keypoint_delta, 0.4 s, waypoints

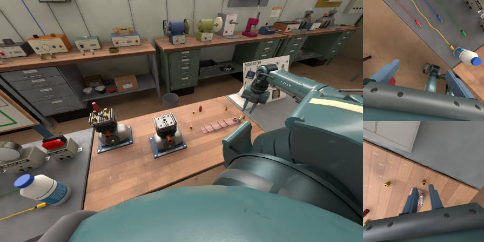R 359 431 517, -1 100 1, 84 1 -54, 25. L -532 238 -57, 1 100 0, 61 0 79, 110. Base. Head -40 45. Camera 497, 0 71 71, 100 0 0

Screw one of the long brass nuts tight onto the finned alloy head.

R501517499513499513487499487
